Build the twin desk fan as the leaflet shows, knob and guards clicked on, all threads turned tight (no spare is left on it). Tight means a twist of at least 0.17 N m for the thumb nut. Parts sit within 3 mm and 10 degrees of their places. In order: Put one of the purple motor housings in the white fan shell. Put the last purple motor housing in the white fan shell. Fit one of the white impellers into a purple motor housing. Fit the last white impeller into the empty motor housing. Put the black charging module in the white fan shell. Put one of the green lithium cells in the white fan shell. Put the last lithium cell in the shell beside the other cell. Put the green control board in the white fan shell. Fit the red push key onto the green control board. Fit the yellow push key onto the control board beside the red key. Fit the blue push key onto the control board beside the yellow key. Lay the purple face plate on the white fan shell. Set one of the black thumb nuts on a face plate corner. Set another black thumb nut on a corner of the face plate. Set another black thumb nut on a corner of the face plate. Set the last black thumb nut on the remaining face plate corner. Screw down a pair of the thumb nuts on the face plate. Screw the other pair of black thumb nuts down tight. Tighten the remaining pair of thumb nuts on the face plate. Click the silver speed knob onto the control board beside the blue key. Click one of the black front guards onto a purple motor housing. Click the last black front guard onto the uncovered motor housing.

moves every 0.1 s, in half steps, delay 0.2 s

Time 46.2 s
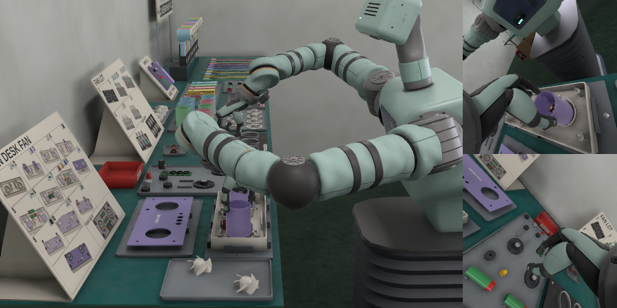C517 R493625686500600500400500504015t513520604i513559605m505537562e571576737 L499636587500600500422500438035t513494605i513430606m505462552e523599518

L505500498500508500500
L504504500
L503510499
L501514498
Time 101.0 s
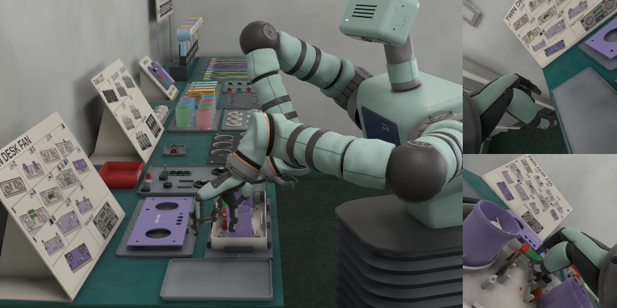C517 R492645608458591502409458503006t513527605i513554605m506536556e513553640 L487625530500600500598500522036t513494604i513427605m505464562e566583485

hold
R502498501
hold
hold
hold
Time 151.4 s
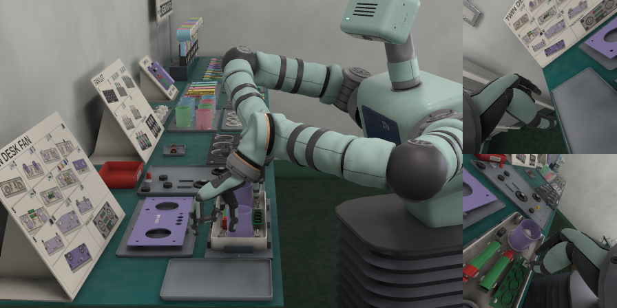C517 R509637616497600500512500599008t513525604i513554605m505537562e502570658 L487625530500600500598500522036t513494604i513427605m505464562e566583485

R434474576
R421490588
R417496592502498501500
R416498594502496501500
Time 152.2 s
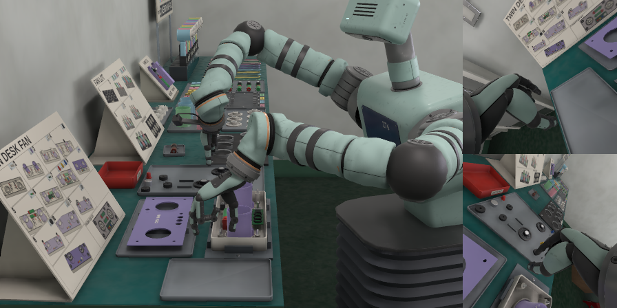C517 R479629649499600500509500600011t513523605i513555605m505537562e509557685 L487625530500600500598500522036t513494604i513427605m505464562e566583485

R416536594
R416536594501496503500
R416538594
R417538592501496503500
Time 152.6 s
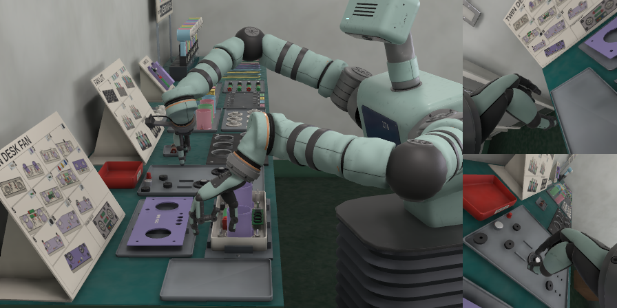C517 R458636672500600499507501600011t513523605i513555605m505537562e509564693 L487625530500600500598500522036t513494604i513427605m505464562e566583485

R420536587
R427534582
R447528560503498504500
R469520538
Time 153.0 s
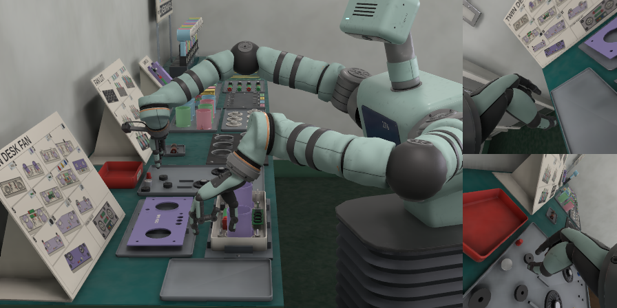C517 R442644689501600499506501600011t513523605i513555605m505537562e506571693 L487625530500600500598500522036t513494604i513427605m505464562e566583485

R486510518501498503500
hold
hold
hold
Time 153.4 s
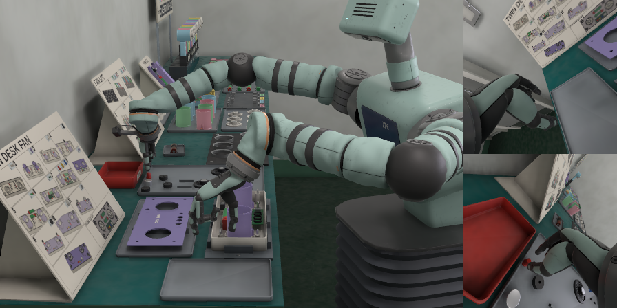C517 R436648696500600499505501600011t513523605i513555605m505537562e504579691 L487625530500600500598500522036t513494604i513427605m505464562e566583485

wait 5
R503496499
hold
hold
R504496497501500498500
R504500497
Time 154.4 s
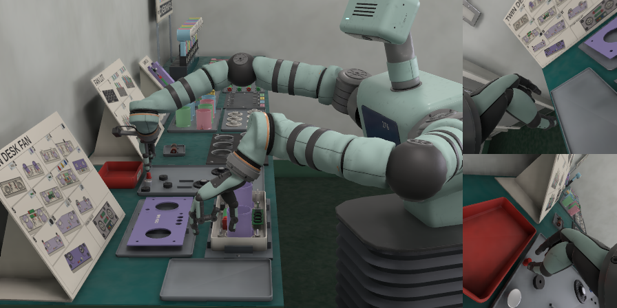C517 R436648696500600500504500600011t513523605i513555605m505537562e504579691 L487625530500600500598500522036t513494604i513427605m505464562e566583485

R504510497
R504518500
R504518502
R502514501
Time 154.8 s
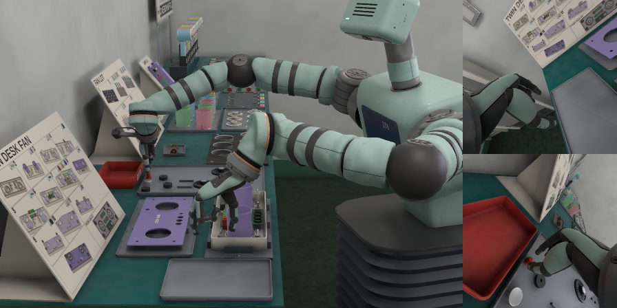C517 R436649696501600500504500600011t513523605i513555605m505537562e504580690 L487625530500600500598500522036t513494604i513427605m505464562e566583485

R503506499
hold
R504496500
Rt500503500i500498500
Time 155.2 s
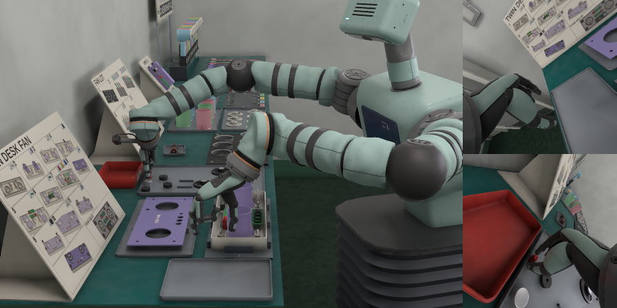C517 R436653696501600500505500600011t513523605i513555605m505537562e503582690 L487625530500600500598500522036t513494604i513427605m505464562e566583485

Rt500506500i500496500
Ri500495500
Rt500505500i500495500
Rt500505500i500495500
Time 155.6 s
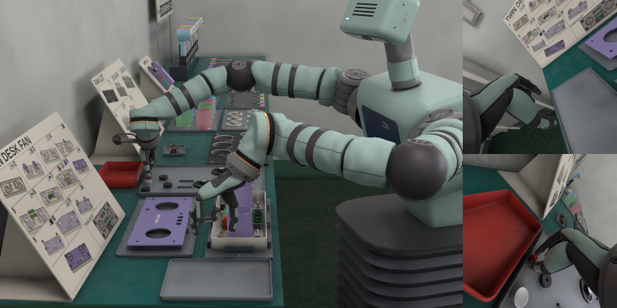C517 R436653696500600500504500600004t513527605i513552605m505537562e503582690 L487625530500600500598500522036t513494604i513427605m505464562e566583485

Rt500501499i500498499
Rt501505498i501494498m500500499
Rm500500497
Rt501506498
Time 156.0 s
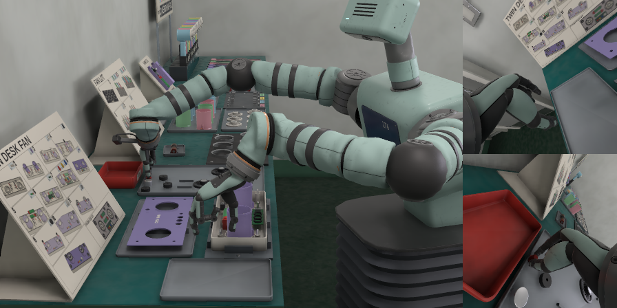C517 R436653696500600500504500600003t513528605i513550606m505537562e503582690 L487625530500600500598500522036t513494604i513427605m505464562e566583485

Rm500500497
Rm500500497
Rt500505499
hold
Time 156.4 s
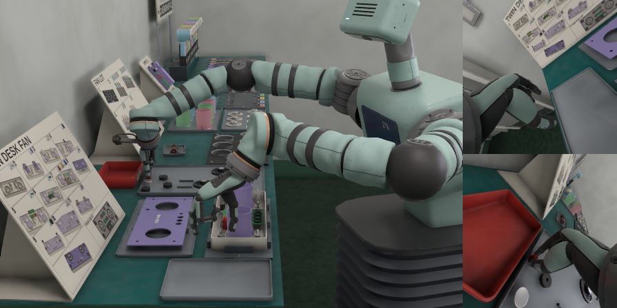C517 R436653696501600500504500600002t513529604i513550605m506537558e503582690 L487625530500600500598500522036t513494604i513427605m505464562e566583485

R503494499
R503480499
R504462500500498500500
R511438492500492500500m500500499
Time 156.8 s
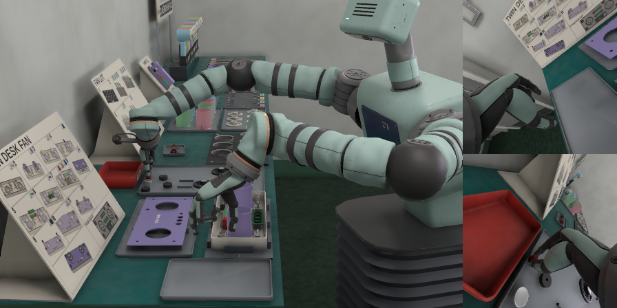C517 R436651695500600500504500600002t513529604i513549605m506537557e503581690 L487625530500600500598500522036t513494604i513427605m505464562e566583485

R521418477500484500500
R539412455500468500500e528436532
R556420434500452500500
R569446418500442500500
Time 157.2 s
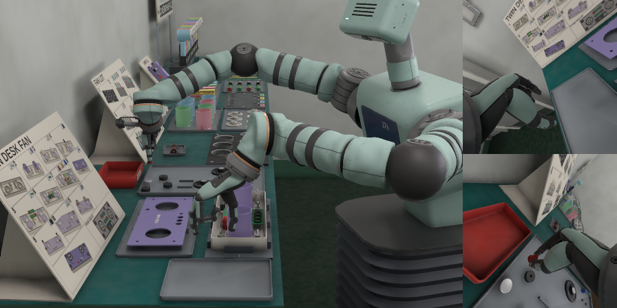C517 R438638692500600500495500600002t513529604i513549605m506537556e506572693 L487625530500600500598500522036t513494604i513427605m505464562e566583485

R574474408501436498500
R575490406499434497500
R575496406499434497500
R575498406499432497500
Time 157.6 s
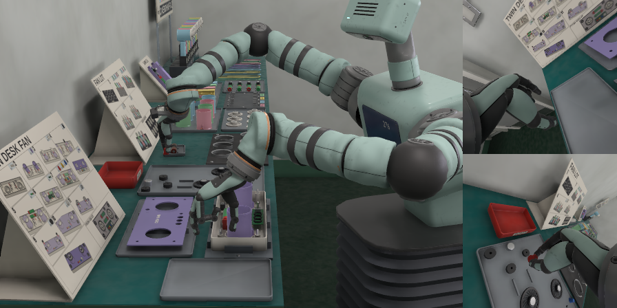C517 R453629673499600501452499587002t513529604i513549605m506537556e515560702 L487625530500600500598500522036t513494604i513427605m505464562e566583485

R576498404499432497500
R578498405499432497500
R577498407499432497500
R575498406498432499500
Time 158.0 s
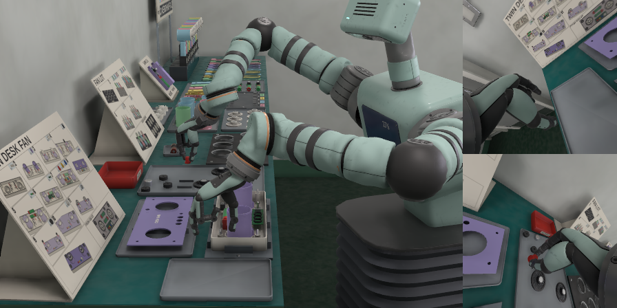C517 R471629650499600501412499547002t513529604i513549605m506537556e518556703 L487625530500600500598500522036t513494604i513427605m505464562e566583485

R576498404496432498500
R578498405497432496500
R578500405499432497500
R576504404499432497500
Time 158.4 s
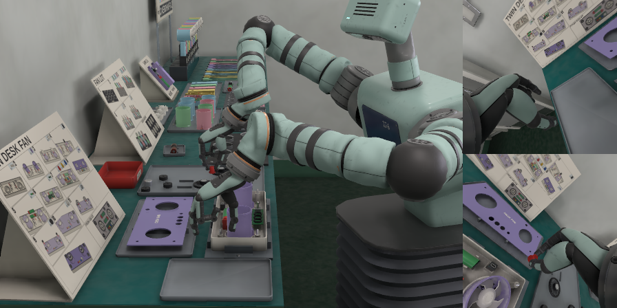C517 R487629629499600501400499498002t513529604i513549605m506537556e515555698 L487625530500600500598500522036t513494604i513427605m505464562e566583485

R575512406498432499500
R572534411496436498500
R565554421497442496500
R548552441498456499500e470534449
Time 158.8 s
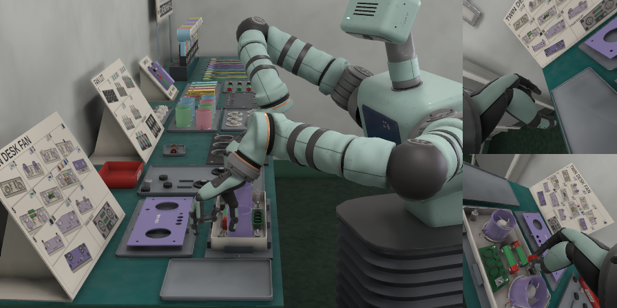C517 R501631611499600501410499456002t513529604i513549605m506537556e511555690 L487625530500600500598500522036t513494604i513427605m505464562e566583485

R532540465498474499500
R517526484498488499500
R506512496
R504506502498498499500
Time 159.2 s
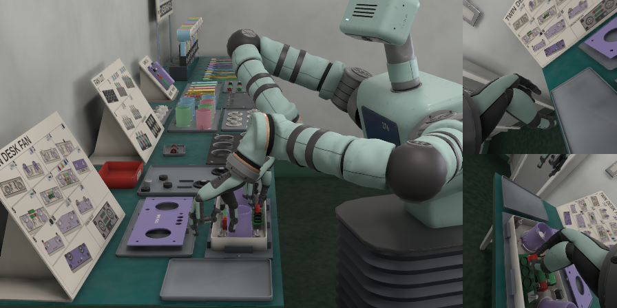C517 R509642600500600501426500433002t513529604i513549605m506537556e505563677 L487625530500600500598500522036t513494604i513427605m505464562e566583485

R501504503
R499504502
R502502501
hold
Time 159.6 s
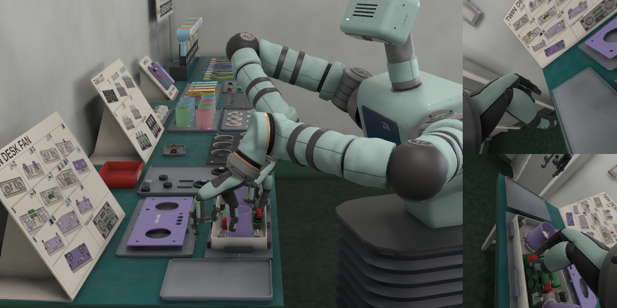C517 R509644600500600500427500432002t513529604i513549605m506537556e504564678 L487625530500600500598500522036t513494604i513427605m505464562e566583485

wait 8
R501498503
hold
R501498503
hold
hold
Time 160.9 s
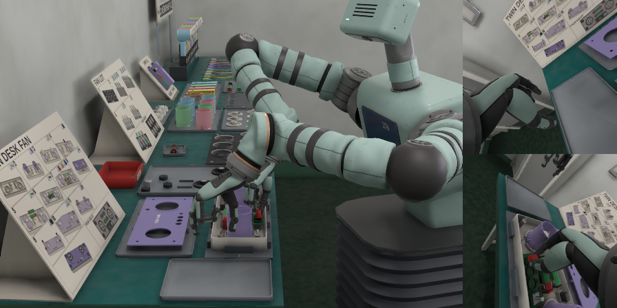C517 R510644600500600500427500432002t513529604i513549605m506537556e504564678 L487625530500600500598500522036t513494604i513427605m505464562e566583485

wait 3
R503498504497500501500
R502500505496500503500
R500506504t502505498m500500499
R501510503
R502510501
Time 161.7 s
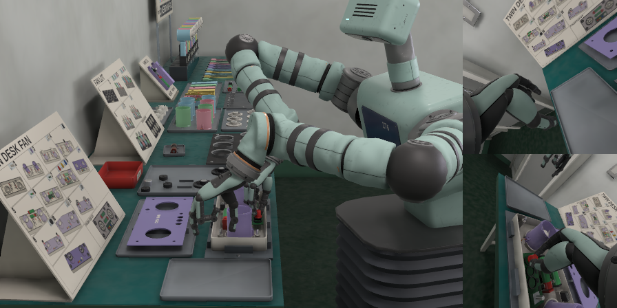C517 R509645600499600499427498432002t513529604i513549605m506537556e504565678 L487625530500600500598500522036t513494604i513427605m505464562e566583485

R502506501
R502502501
hold
hold
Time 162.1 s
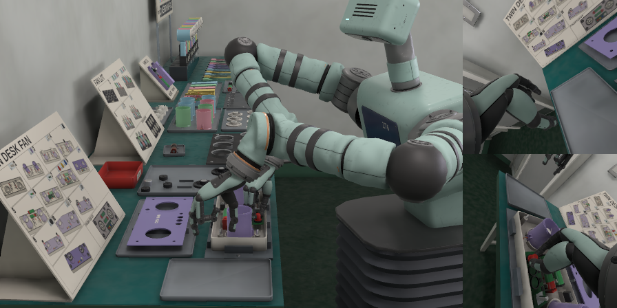C517 R509647600499600499427498432002t514529604i513550605m506537555e503567678 L487625530500600500598500522036t513494604i513427605m505464562e566583485

Rt500505499i501494498
hold
hold
Rt500503499i500497499
Rt500501500i500501500
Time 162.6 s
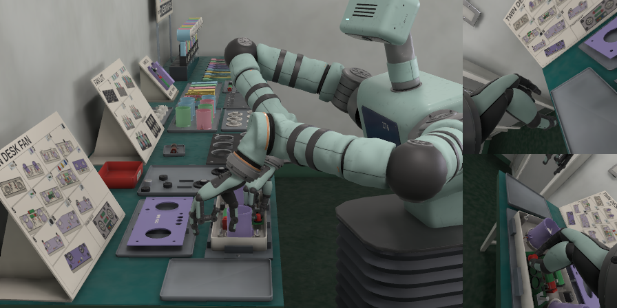C517 R509647600499600499427498432002t514529604i513549605m506537555e503567678 L487625530500600500598500522036t513494604i513427605m505464562e566583485

Rt500499500
Rt500498500i500502500
Rt500498500i499502500
hold
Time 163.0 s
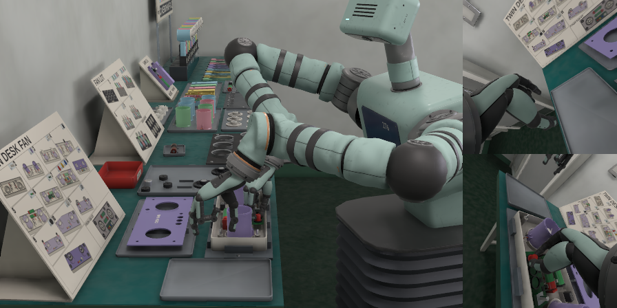C517 R509647600499600499427498432004t513528604i513551605m506537555e503567678 L487625530500600500598500522036t513494604i513427605m505464562e566583485

Ri500502500m500500502
Rt500499500m500499503
Rm500498504
Rm500499503
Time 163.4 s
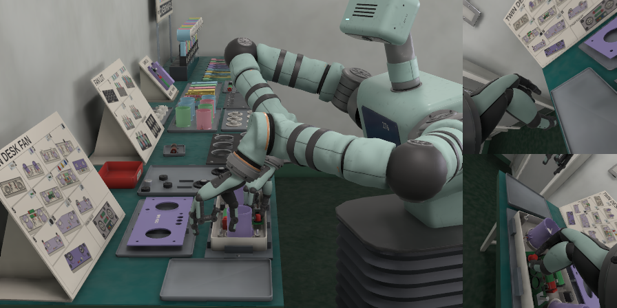C517 R509647600499600499427498432006t513526604i513553605m506537557e503567678 L487625530500600500598500522036t513494604i513427605m505464562e566583485

hold
Rm500500502
hold
R502488501m500501501
R502470501m500501501
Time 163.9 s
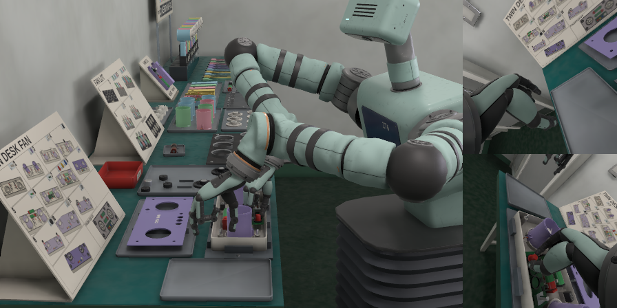C517 R509647600499600499427498432006t513526604i513554605m506535561e503567678 L487625530500600500598500522036t513494604i513427605m505464562e566583485

R498448508497504501500
R491426522497512501500
R477430545500528500500t500497500i500502500
R464452571500546500500
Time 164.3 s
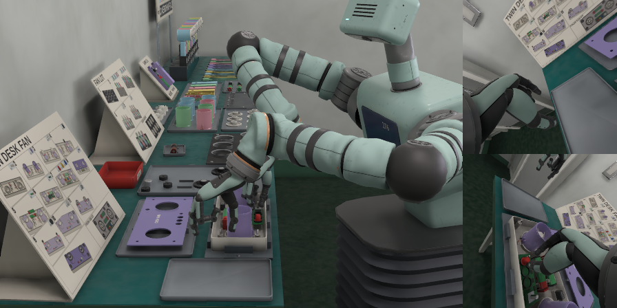C517 R508637602499600497424497435007t513526604i513554605m506536562e507560683 L487625530500600500598500522036t513494604i513427605m505464562e566583485

R456474594501558498500
R454490607501566498500
R459498616501570498500e533496559
R466498620502570501500
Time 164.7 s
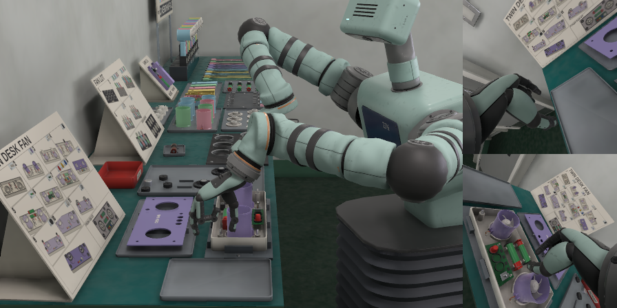C517 R501630618499600497407498465010t513523604i513555605m506536562e512556693 L487625530500600500598500522036t513494604i513427605m505464562e566583485

R475502620502570501500
R484514620503570499500
R491526619503570499500
R497534615503572499500
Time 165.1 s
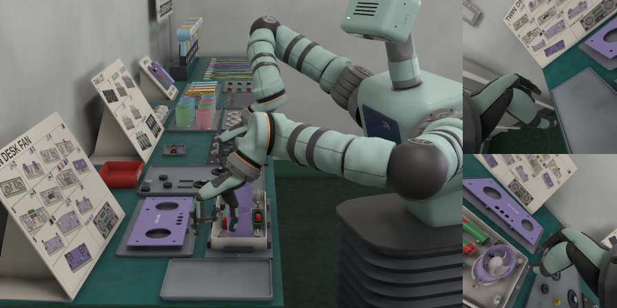C517 R494631643499600497401499516011t513523604i513555605m506536562e521557708 L487625530500600500598500522036t513494604i513427605m505464562e566583485

R505536613504572497500
R512536609504570497500
R517536599503566499500
R519536582503556499500
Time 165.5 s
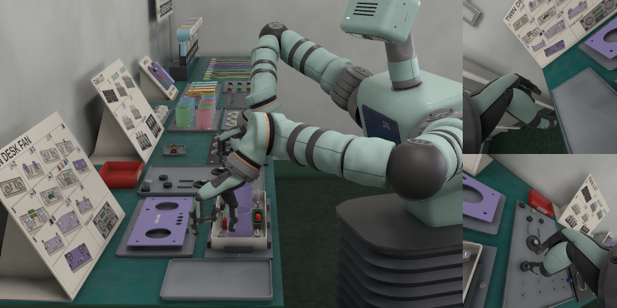C517 R494640671500600498427501569011t513523604i513555605m506536562e529563720 L487625530500600500598500522036t513494604i513427605m505464562e566583485

R516532557503542499500
R510524532503524499500
R506514514503512499500
R503504504
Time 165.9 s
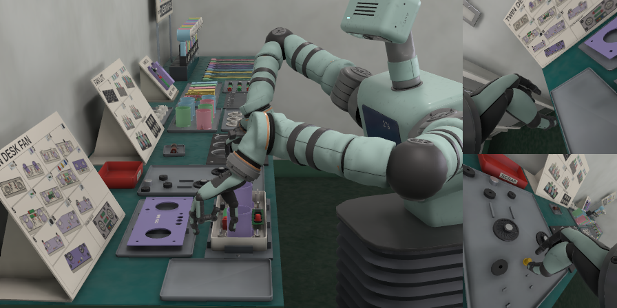C517 R497646683500600499451501587011t513523604i513555605m506536562e532566724 L487625531500600500598500522036t513494604i513427605m505464562e566583485

hold
hold
hold
hold
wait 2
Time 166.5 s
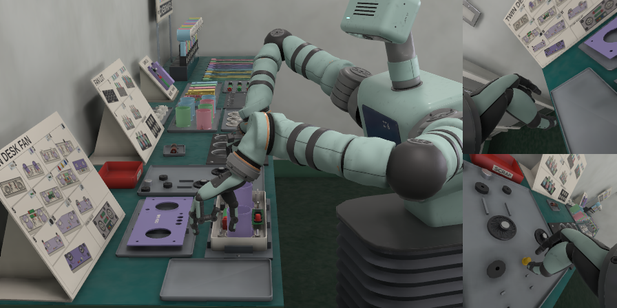C517 R497648684500600500454500589011t513523604i513555605m506536562e531567723 L487625530500600500598500522036t513494604i513427605m505464562e566583485

hold
hold
hold
R501498498
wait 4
R503498499
R501508498
R501520498
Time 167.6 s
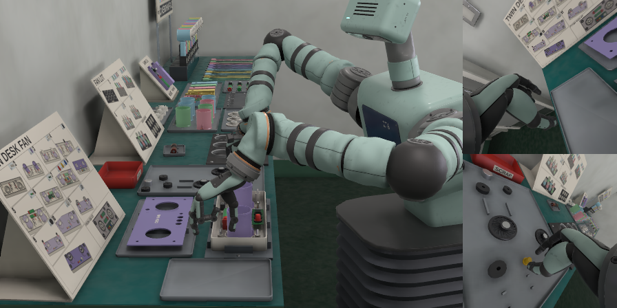C517 R497648684500600500454500589011t513523604i513555605m506536562e531567723 L487625530500600500598500522036t513494604i513427605m505464562e566583485

R503520499
R502514501
R502506501
hold
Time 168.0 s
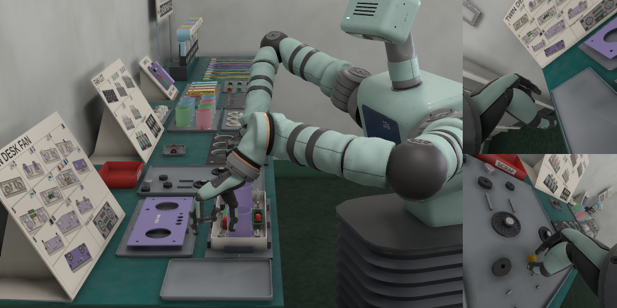C517 R497652684501600500454500589011t513523604i513555605m506536562e528568722 L487625530500600500598500522036t513494604i513427605m505464562e566583485

hold
Rt500503500i500497500
Rt500505500i500495500
Ri500495500
Rt499504500i500495500
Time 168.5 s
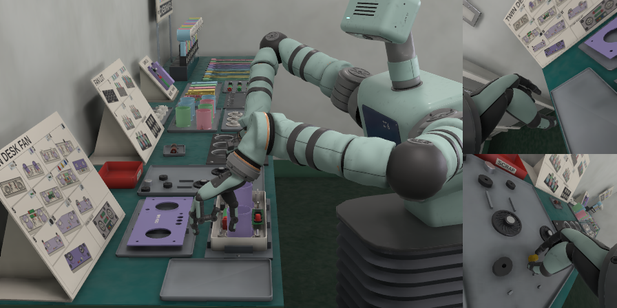C517 R497653684501600500454500589007t513525604i513553605m506536562e528569722 L487625530500600500598500522036t513494604i513427605m505464562e566583485

Rt499504500i500495500
Rt500501500
Rt501503499i501495498
Rt501505498i501494497m500500498
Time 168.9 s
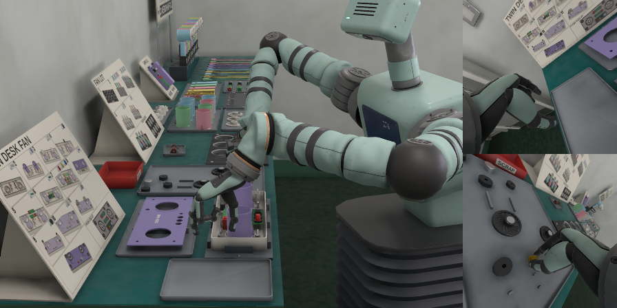C517 R497653684500600500454500589003t513528605i513550606m506536562e528569722 L487625530500600500598500522036t513494604i513427605m505464562e566583485

Rt501508498i501494498m500500497
hold
Rm500500497
Rt500506498i501493498
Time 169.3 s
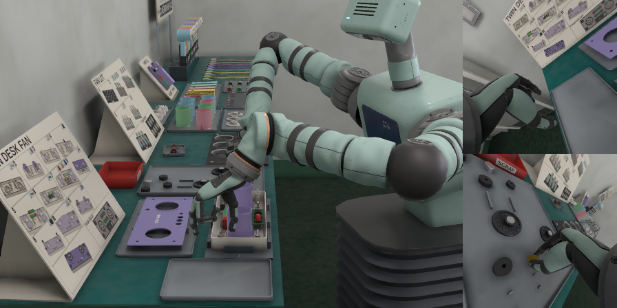C517 R497653684500600500454500589002t513528604i513549606m506536559e528569722 L487625530500600500598500522036t513494604i513427605m505464562e566583485

hold
R502496501m500500498
R502482501
R503462499
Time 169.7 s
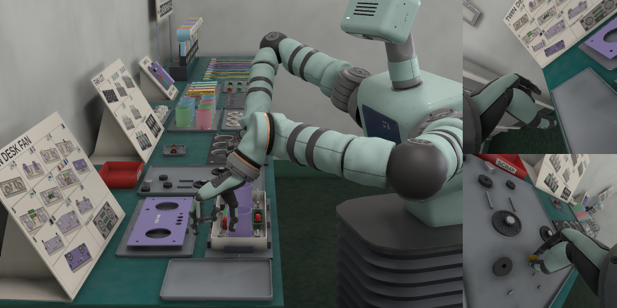C517 R497653684500600500454500589002t513528604i513549606m506536557e528569722 L487625530500600500598500522036t513494604i513427605m505464562e566583485

R505438487499498502500
R507420468e507466490
R511414438500494500500e484454465
R518418408503492499500e457452440
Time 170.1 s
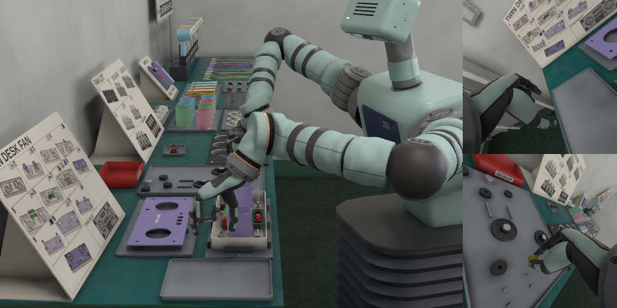C517 R497643682500600499453500588002t513528604i513548606m506537556e531566723 L487625531500600500598500522036t513494604i513427605m505464562e566583485

R521440389503490499500e436456409
R521466380501488498500
R523482377498488499500
R524492378498488499500
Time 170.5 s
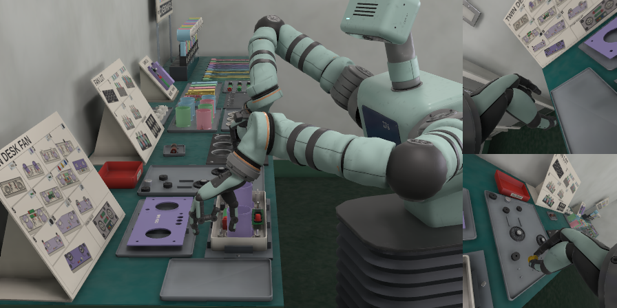C517 R501629662499600501447499585002t513528604i513548606m506536556e524556711 L487625530500600500598500522036t513494604i513427605m505464562e566583485

R524498378498488499500
R523502377498488499500
R523510377498488499500
R523522379498488499500
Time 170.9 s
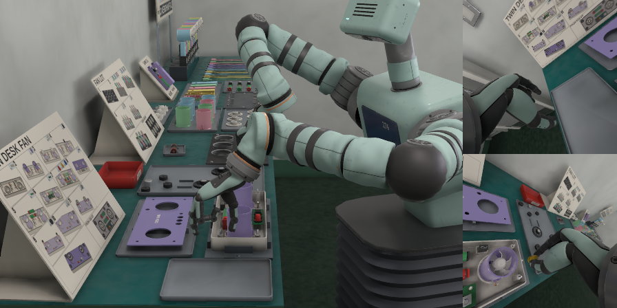C517 R505628631500600501439499579002t513528604i513548606m506536556e509553678 L487625530500600500598500522036t513494604i513427605m505464562e566583485

R521544394498490499500
R517560414496492500500t502506499
R511554447496494500500
R507540477
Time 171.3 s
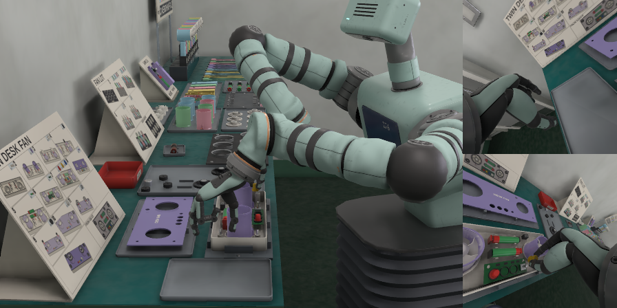C517 R509635610500600502434499575002t513528604i513548606m506536556e507557657 L487625530500600500598500522036t513494604i513427605m505464562e566583485

R504524493497498501500
R503510499
R502506501
R502506501
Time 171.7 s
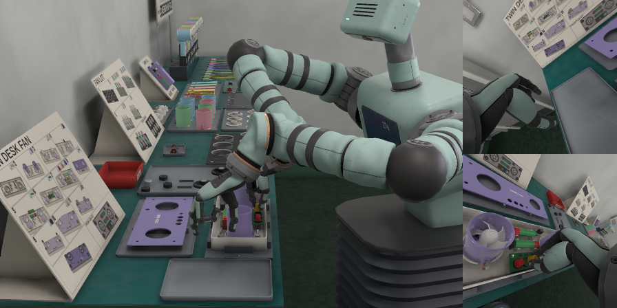C517 R510643605500600500432500574002t514528605i513548606m506536556e505565648 L487625530500600500598500522036t513494604i513427605m505464562e566583485

hold
R501500503
R503500504
hold
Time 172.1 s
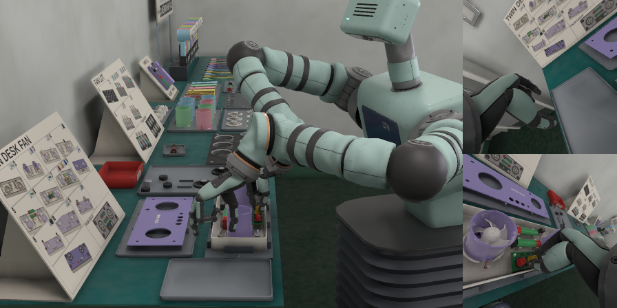C517 R510644605500600500432500574002t514528605i513548606m506536556e505565648 L487625530500600500598500522036t513494604i513427605m505464562e566583485

hold
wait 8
R502498505
R502500505501500498500
R502506505
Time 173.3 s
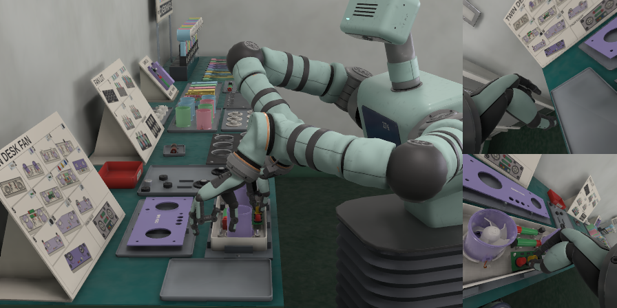C517 R510644605500600500432500574002t514528605i513548606m506536556e505566648 L487625530500600500598500522036t513494604i513427605m505464562e566583485

R501510503
R501508503e496516498
R501506503e496516498
hold
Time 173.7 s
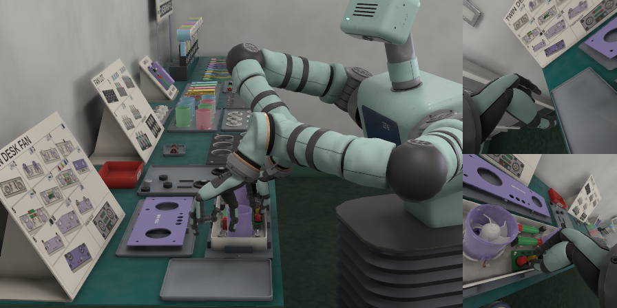C517 R510646605501600501432500574002t514528605i513548606m506536556e505567648 L487625530500600500598500522036t513494604i513427605m505464562e566583485

hold
hold
Rt500507498i501494498
hold
hold
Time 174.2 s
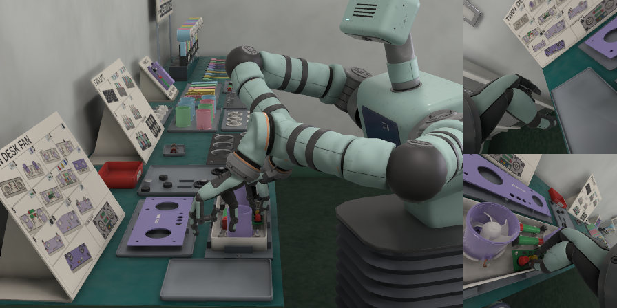C517 R510647605501600501432500574002t514528605i513548606m506536556e504568648 L487625530500600500598500522036t513494604i513427605m505464562e566583485

Rt500503499i500497499
Rt501500500i500499500
Rt500499500i500501500
Rt500498500i500502500
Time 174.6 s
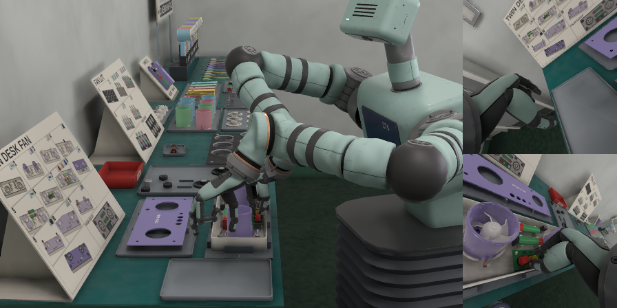C517 R510647605501600501432500574003t513528605i513549606m506536556e504568648 L487625530500600500598500522036t513494604i513427605m505464562e566583485

Rt500498500i500502500
Rt500497500i499503500
Rt500498500i499504500m500500501
Rt500498500
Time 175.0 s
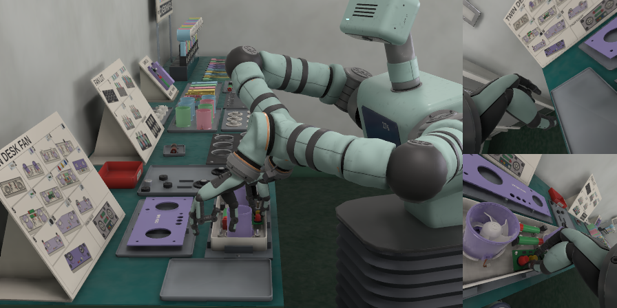C517 R510647605501600501432500574005t513526605i513551606m506536556e504568648 L487625530500600500598500522036t513494604i513427605m505464562e566583485

Rm500500501
Rt500498500
hold
hold
Rt499498500
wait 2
